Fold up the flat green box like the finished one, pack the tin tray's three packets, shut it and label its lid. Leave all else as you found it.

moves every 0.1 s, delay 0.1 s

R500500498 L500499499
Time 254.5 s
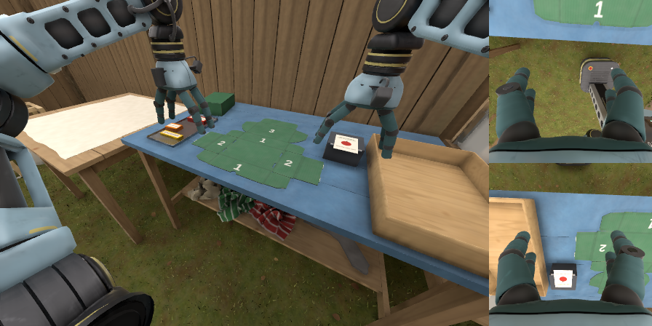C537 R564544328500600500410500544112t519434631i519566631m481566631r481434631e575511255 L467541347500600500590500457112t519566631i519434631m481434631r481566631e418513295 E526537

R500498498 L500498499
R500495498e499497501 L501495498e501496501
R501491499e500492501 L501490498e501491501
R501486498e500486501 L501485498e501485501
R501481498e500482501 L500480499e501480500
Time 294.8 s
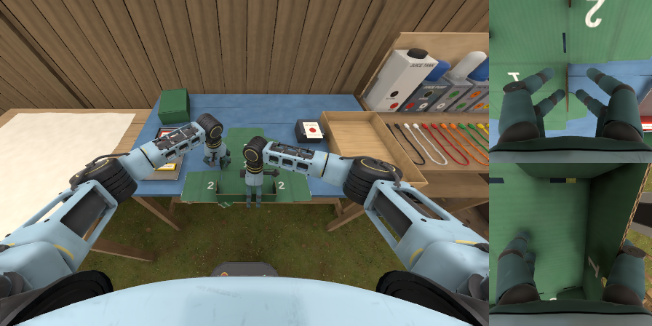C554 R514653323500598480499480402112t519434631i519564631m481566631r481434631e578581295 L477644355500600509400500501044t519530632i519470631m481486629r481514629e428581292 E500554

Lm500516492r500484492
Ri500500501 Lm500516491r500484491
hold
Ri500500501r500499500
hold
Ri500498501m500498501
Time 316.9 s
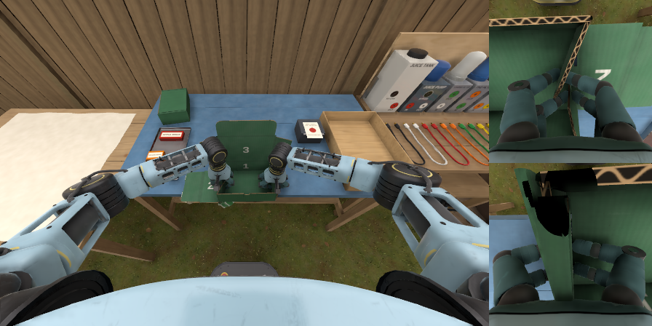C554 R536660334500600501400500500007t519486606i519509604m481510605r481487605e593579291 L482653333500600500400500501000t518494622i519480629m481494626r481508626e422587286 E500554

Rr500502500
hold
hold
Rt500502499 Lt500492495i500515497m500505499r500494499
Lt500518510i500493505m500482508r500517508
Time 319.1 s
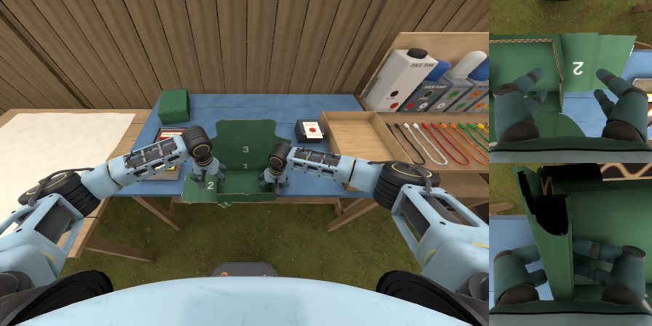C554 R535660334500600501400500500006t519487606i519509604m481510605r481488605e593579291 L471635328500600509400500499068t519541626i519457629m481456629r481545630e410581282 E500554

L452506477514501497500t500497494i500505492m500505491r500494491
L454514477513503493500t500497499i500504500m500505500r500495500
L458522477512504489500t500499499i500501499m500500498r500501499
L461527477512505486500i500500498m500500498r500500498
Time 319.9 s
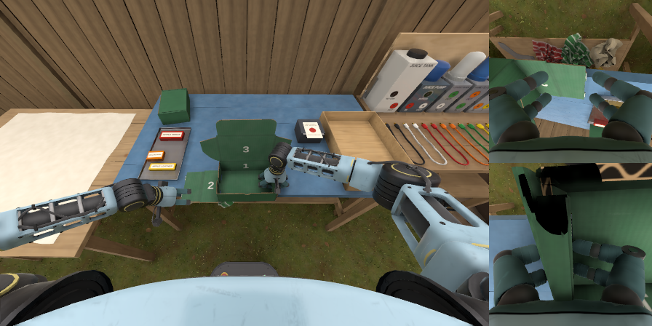C554 R536660334500600501400500500006t519487606i519509604m481510605r481488605e593579291 L443648313525589539403523510057t519536619i519463619m481463619r481537619e381563247 E500554

Rt500502498i500499499 L485532480517501497500
L494533481517500501500
L501532487516497505500
Rr500503498 L504531494515494508500
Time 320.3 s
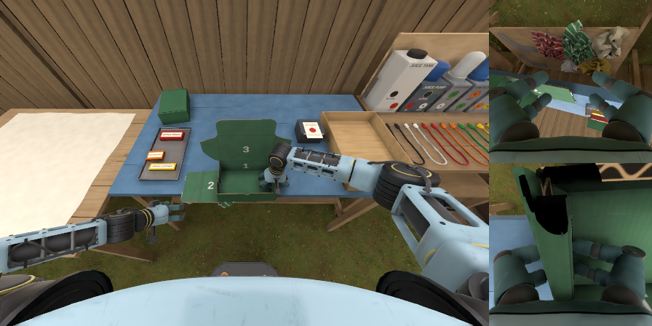C554 R536660334500600501400500500006t519487606i519509604m481510605r481488605e593579291 L437659306528579555404523515057t519536619i519463619m481464619r481536619e380561241 E500554

L505529500513490511500
Rm500499498 L505527502511488514500
L504520507508488513500
L503510515504491510500
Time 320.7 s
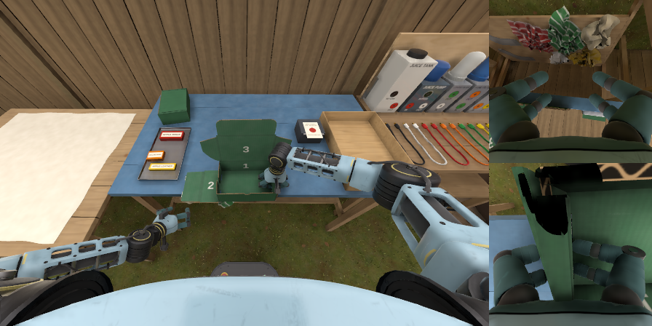C554 R536660334500600501400500500006t519487606i519509604m481510605r481488605e593579291 L438669305511572569401508507057t519536619i519463619m481464619r481536619e384575240 E500554

L502502522502494506500
Ri500499500 L501499525500496504500e507509513
Rm500498499 L501498521
L500498513500499502500
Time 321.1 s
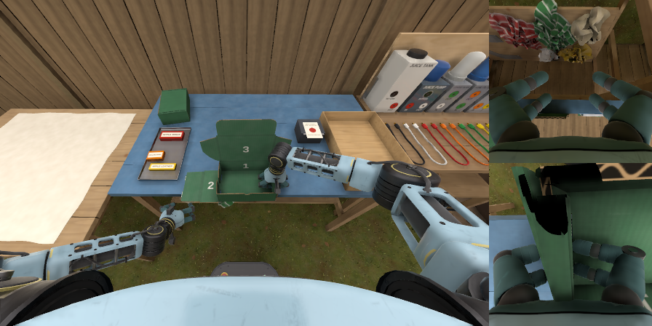C554 R536661334500600501400500500006t519487606i519509604m481510604r481488605e593579291 L438671313500571571400501500057t519536619i519463619m481464619r481536619e388582243 E500554

hold
hold
hold
L498487501500500499500
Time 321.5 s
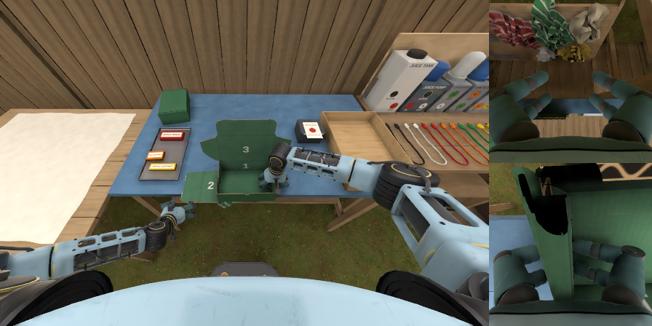C554 R536661334500600501400500500006t519487606i519509604m481510604r481488605e593579291 L438670315499571571400499499057t519536619i519463619m481464619r481536619e389583245 E500554

Rm500498500 L496473501499501497500
L497463502498504495500
L501460502497506493500
Rr500504499 L506460502496509492500
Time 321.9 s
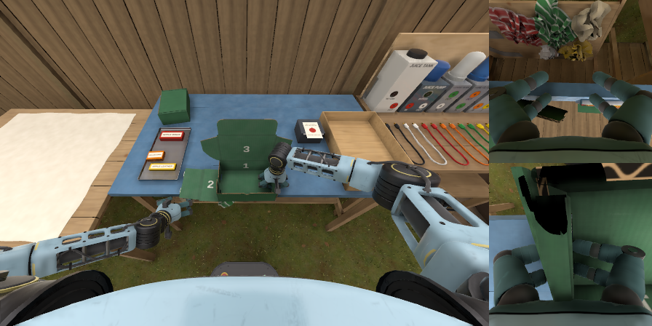C554 R536661334500600501400500500006t519487606i519509604m481510605r481488605e593579291 L437661315503572570400503502057t519536619i519463619m481463619r481536619e385577244 E500554

Ri500499499 L510460503495510492500
Rm500498499 L514462504494512493500
L518463505493514493500
L523465506492516495500
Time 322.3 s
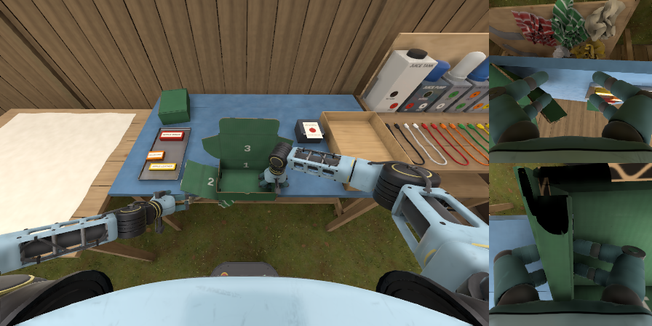C554 R536661334500600501400500500006t519487606i519509604m481510605r481489605e593580291 L441648315518575564402512513057t519536619i519463619m481464619r481536619e381565242 E500554

L526467506491517496500
L530470506490518497500
Ri500498499 L533474505488518496500m500499500
Rm500498498r500503498 L534479506487517495500
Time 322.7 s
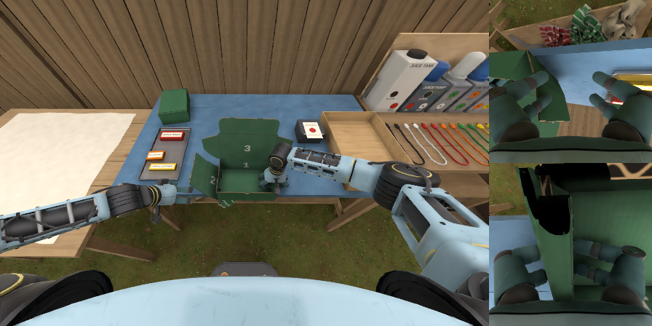C554 R536661334500600501400500501006t519487606i519509604m481510605r481489605e594580291 L450637317533580550407519531057t519536619i519463619m481464619r481536619e380560243 E500554

L534484507485516494500
L532489511485513492500
L529493516484511490500
L523497523484507489500
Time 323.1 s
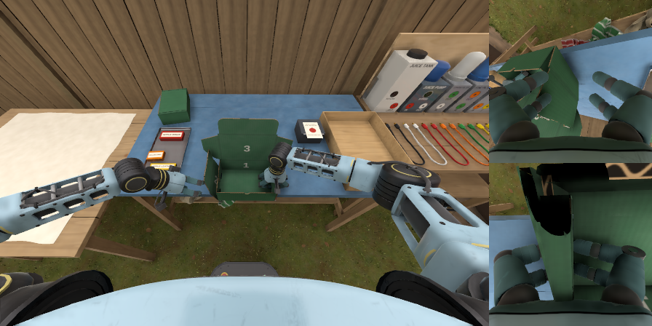C554 R536661334500600501400500501006t519487606i519509604m481510605r481488605e593580291 L461632319546584529415532542057t519536619i519463619m481464619r481536619e383564251 E500554

L517498529484502488500
L513499529485496490500
L510500526485490492500
L512500520485487495500m500499500
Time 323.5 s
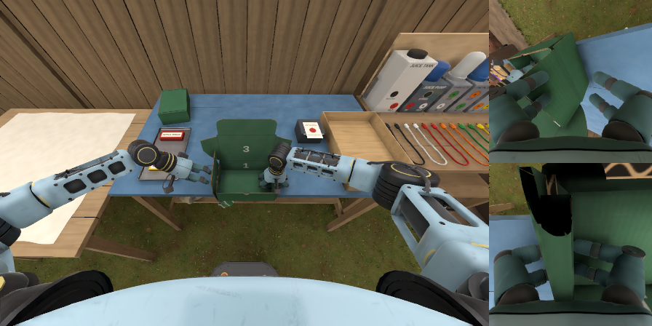C554 R536661334501600501400501501006t519487606i519509604m481510605r481488605e593579291 L467631328558581512422551535057t519536619i519463619m481464619r481536619e389572261 E500554

Rt500501498 L514501515485486498500
L520501508484485500500
L524503503485486502500e515504520
L524506501488490503500
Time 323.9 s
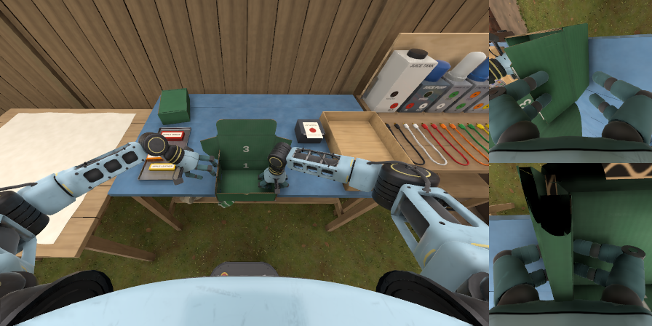C554 R536661334501600501400501501006t519486606i519509604m481510605r481488605e593579291 L472631333559581507419558511057t519536619i519463619m481464619r481536619e394575268 E500554

L522512501492495504500m500498500
L520516501494498505500
L518518502496499506500i500499501
L515520501498500508500
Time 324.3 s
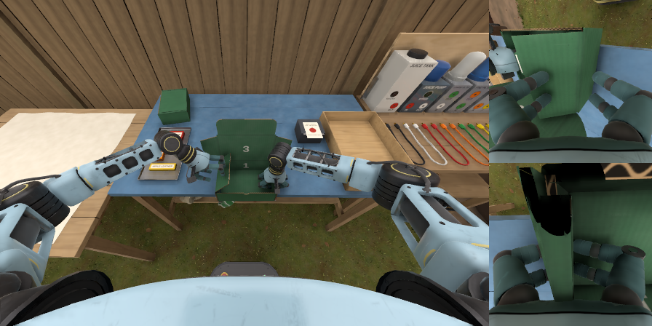C554 R536660334501600501400501501006t519486606i519509604m481510605r481488605e593579291 L480635333555584502416555500056t519536619i519464618m481463619r481536619e399577275 E500554

Ri500498498 L513521501499500510500i500499501
L510520500500500513500
Rt500502497 L509517500500500517500m500500501
L507515500500500519500i500499501
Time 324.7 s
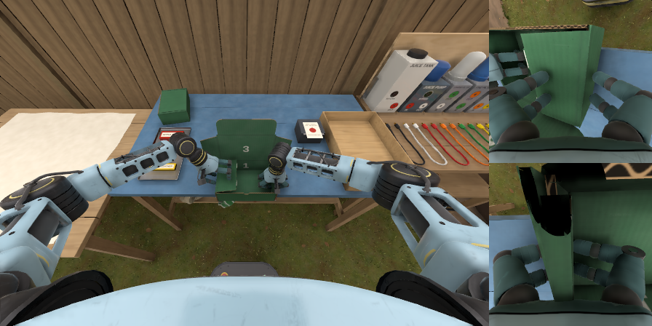C554 R536660334501600501400501501006t519486606i519509604m481510605r481488605e593579291 L483642333544590500410544499056t519536619i519464619m481463619r481536619e406579279 E500554

L506513500500500519500
L504509501501500514500
Lm500500499
Ri500498499m500499499
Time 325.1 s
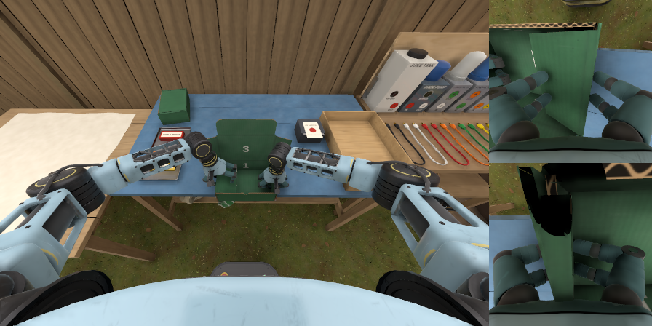C554 R535660334501600501400501501006t519486606i519509604m481510605r481488605e593579291 L484647333526597500403526499057t519536619i519463619m481463619r481537619e412580285 E500554

hold
hold
L501504500500500504500t500493494m500508494r500492494
L501508500500500508500
Rm500498499 L500511500500500509500t500500499r500499500
